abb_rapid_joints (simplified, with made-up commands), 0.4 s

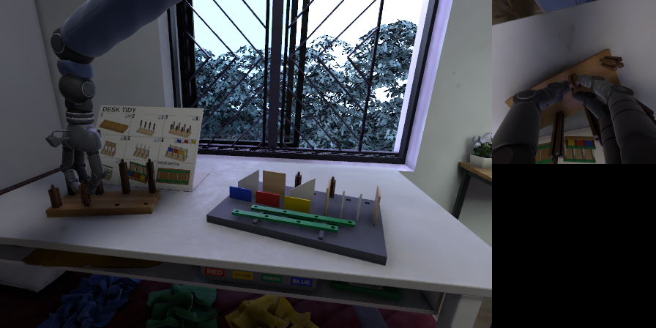R joints 97 21 -113 114 -63 -1 95, 611 23 81, -4 9 -100, 6 99 8, 6, tips 0 -17 176, 15 16 178, -15 7 176. Torso joints 728. Base. Camera 147 -626 367, 89 34 -31, 36 -93 1
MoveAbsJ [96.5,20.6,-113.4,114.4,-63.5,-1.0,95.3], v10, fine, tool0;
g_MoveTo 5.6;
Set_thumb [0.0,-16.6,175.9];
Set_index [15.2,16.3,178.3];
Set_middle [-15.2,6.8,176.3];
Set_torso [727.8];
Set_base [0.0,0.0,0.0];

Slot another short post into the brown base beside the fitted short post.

MoveAbsJ [96.4,20.6,-113.4,114.4,-63.4,-1.1,95.3], v10, fine, tool0;
g_MoveTo 10.8;
Set_thumb [0.0,-19.9,176.1];
Set_index [15.2,19.8,178.4];
Set_middle [-15.2,9.8,176.3];
Set_base [0.0,-0.1,0.0];
